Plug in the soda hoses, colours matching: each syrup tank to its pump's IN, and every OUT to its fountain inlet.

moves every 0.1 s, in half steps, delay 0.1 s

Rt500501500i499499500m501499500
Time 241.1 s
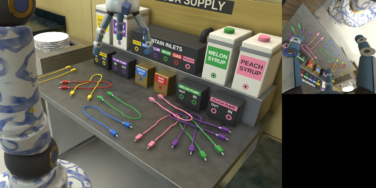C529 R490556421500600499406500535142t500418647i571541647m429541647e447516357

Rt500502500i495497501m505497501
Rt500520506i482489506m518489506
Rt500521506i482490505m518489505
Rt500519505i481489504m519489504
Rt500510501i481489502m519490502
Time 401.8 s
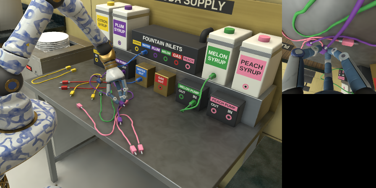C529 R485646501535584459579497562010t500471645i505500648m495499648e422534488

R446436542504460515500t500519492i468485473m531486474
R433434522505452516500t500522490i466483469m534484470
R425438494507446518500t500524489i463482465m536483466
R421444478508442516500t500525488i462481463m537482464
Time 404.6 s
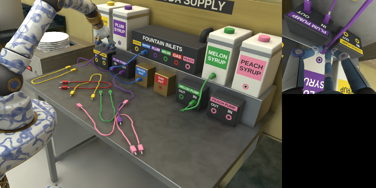C529 R460619600532586540426497567009t500472645i505500648m496499648e418541500

hold
hold
R502492504499496502500i470485475m530486476
R501484508498492503500
R504478515498490503500
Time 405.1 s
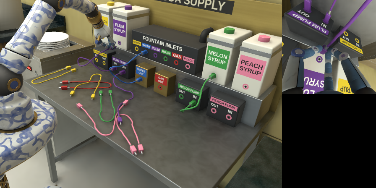C529 R461618600531586540424497565010t500471645i505500649m495499648e418541500

R504480518496488502500
R508488519498492503500
R515496516
R514498515
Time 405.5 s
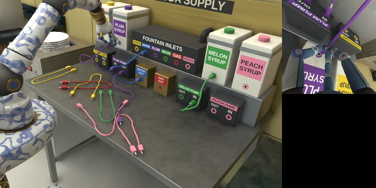C529 R462615604526588540421496561010t500471645i505500649m495499648e421544502

R510498513
R510500513
R512500511
R512500511
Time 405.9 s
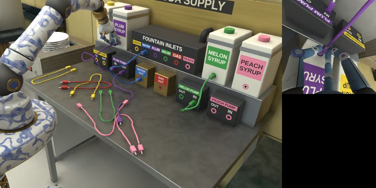C529 R465614607526588540420496561010t500471645i505500649m495499648e423548504

R512498514
R518500519t500520492i466484471m532485472
R520502520t500523490i464482467m535483468
R518502519t500525488i461481462m536482464
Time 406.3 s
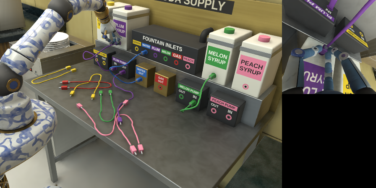C529 R466614609526588540421496561009t500472645i506500649m496499648e424552507

R517502518
R516502515
R513502512t500524489
R506502505
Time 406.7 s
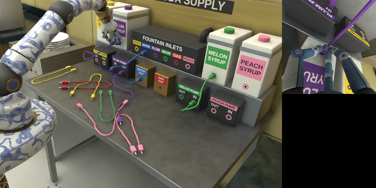C529 R467614610526588539421496562008t500473644i507500649m498500647e424554509

R500502497
R500500497
hold
hold
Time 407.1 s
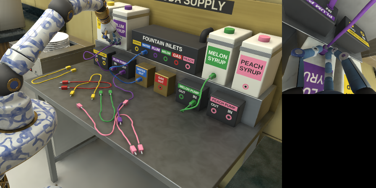C529 R467614609526588540421496561008t500473644i506500649m497500647e424552507

Rt500504498i475488480m522489482
Rt500496500i506506501m493506501
Rt500495500
R503500500i504506500m495506500
Rt500499500i500502498m498502499
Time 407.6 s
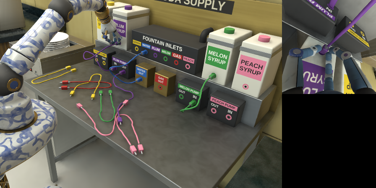C529 R467614609526588540421496561018t500468644i510504649m492504648e424552507

Rt500499502
Rt500498502
hold
Rt500498501
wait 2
R491480496t500499500
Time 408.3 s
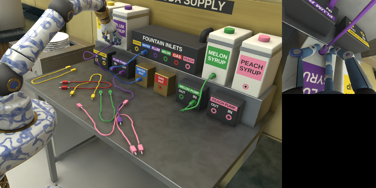C529 R467615610526588540420496560020t500465647i509505647m492505647e424552507

R481462486499504502500
R466450465497516508500
R456450445495528514500
R464460421492540517500
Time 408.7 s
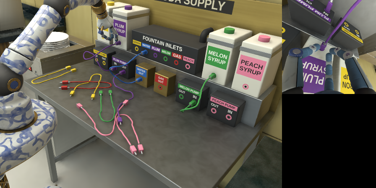C529 R462607604526589537426494567021t500464647i509505647m492505647e421547504

R482474404490550520500
R501486398488556519500
R510490400488560519500
R516492405488564516500
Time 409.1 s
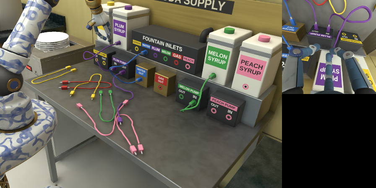C529 R459602584526594522456491589021t500464647i509505647m492505647e416535495

R520494407488566513500
R520496410486566509500
R523496410485566506500
R523496412486568502500
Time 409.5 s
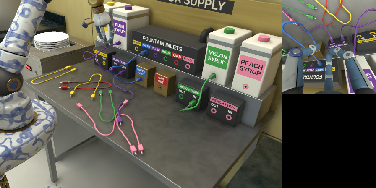C529 R463600564524597503503497600021t500464647i509505647m492505647e413531489

R523498412486568499500
R524500411485568496500
R526502412486568492500
R527504410486566489500
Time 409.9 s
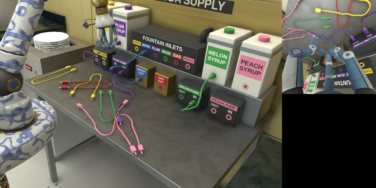C529 R468600544521596482550505586021t500464647i509505647m492504647e412529487

R527508408485564486500
R528512403485560484500
R529514402486556482500
R530520400486552482500
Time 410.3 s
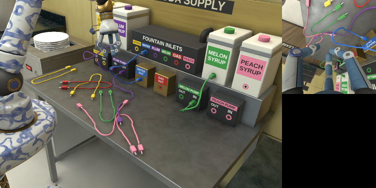C529 R473602524519591464584504554021t500464647i509505647m492504647e412528484

R531528396486546482500
R532540394491530486500e508492473
R532552394496514492500
R530566400
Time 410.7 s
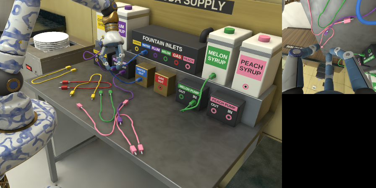C529 R480609501517586452596497529021t500464647i509505647m492505647e412526480

R526580409498502499500
R522594424
R520604437
R512598457
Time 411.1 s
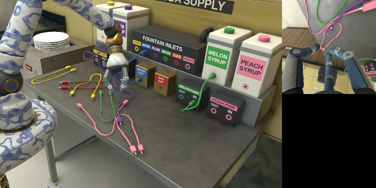C529 R485628482517585451596497527021t500464647i509505647m492504647e416527477

R508584473
R504560488
R501536496
R498516499
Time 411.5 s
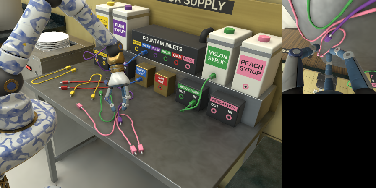C529 R486644477517585451596497527021t500464647i509505647m492504647e424532482

hold
hold
hold
hold
R503512500502502501500
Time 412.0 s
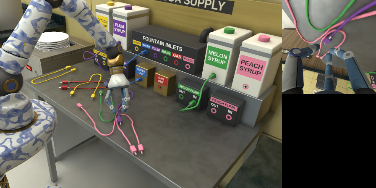C529 R486645477517586451596496527021t500464647i509505647m492504647e424533483

R506526499503504502500
R507538498506506502500
R504544498506508502500
R501536498
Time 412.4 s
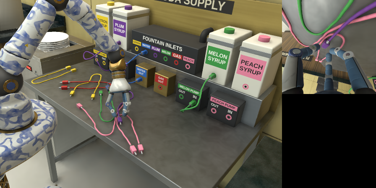C529 R487651476514587453597497523021t500464647i509505647m492504647e427535484

R500522500
hold
R500502500
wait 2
Rt500504500i495497500m504498500
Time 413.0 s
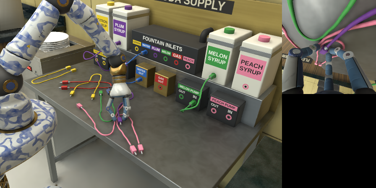C529 R487655476513587453597498522021t500465646i509505647m492504647e430538486

R499502502
Rt500504500m505498500
Rt500504500i494496499m506497499
Rt500505500i494497499m506497499
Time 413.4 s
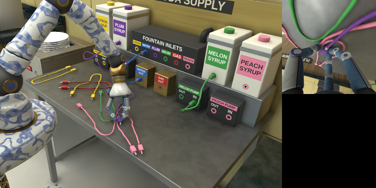C529 R487655476513587453597498522016t500467646i506503648m493503648e430538486

Rm507497499
Rt500501500i494498497m505498498
Rt500509497i484492490m515493491
R500496500t500503499i492496496m509497496
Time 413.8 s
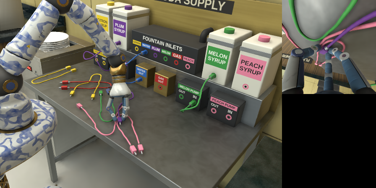C529 R487655476513587453597498522014t500468647i506502649m494502649e430538486

R500486500t500514495i479490486m522490486
R500476500501500498500t500523490i468484473m533484473
R500472500t500529486i462481463m538481463
R500480500
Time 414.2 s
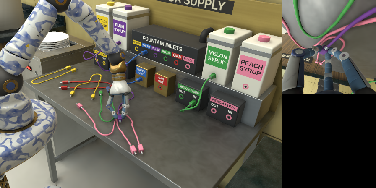C529 R487652476513588454597497522010t500472645i505500648m495500648e429536484

Rm537482464
hold
hold
R500496500t500526488
R502490501
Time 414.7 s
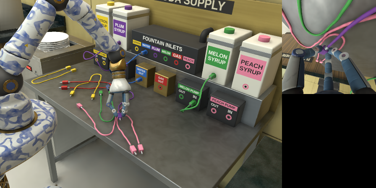C529 R487650476513588454597497522009t500473645i505500648m496500648e428535483

R504478515502498501500
R509468532503494502500
R514458545506476509500
R516452552511454516500
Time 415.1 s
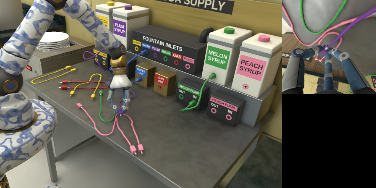C529 R488646480514588455597497524009t500473645i505500648m496500648e426534482

R514450551517438518500
R514448548518430519500
R513448542516424515500
R511450538517422510500
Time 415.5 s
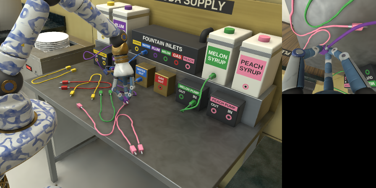C529 R491636491517594471579504562009t500473645i505500648m496500648e424529475

R506450535516422505500
R506452535514420501500
R507458540512420497500
R506466545513420492500
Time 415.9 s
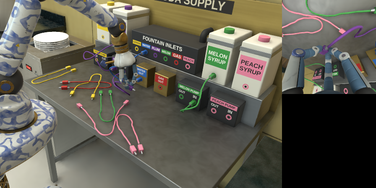C529 R493625500523597494531498595009t500473645i505500648m496500648e419524465

R506476552512420487500
R506482555510422483500
R509488562511424478500
R510492567511426476500
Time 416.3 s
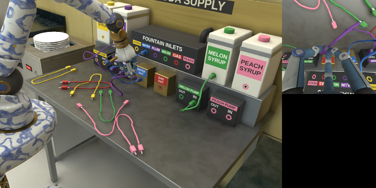C529 R495619512528594518473490596009t500473645i505500648m496500648e418523460

R512496577509432472500
R517498590506442472500
R530500607505466484500
R540502617504488495500
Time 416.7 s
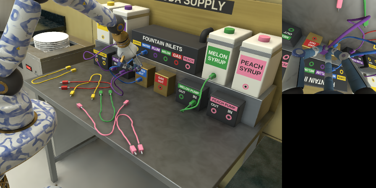C529 R498618529531587538429495571009t500473645i505500648m496500648e424525458

R547504605501498498500
R547502580
R539502552
R524502531
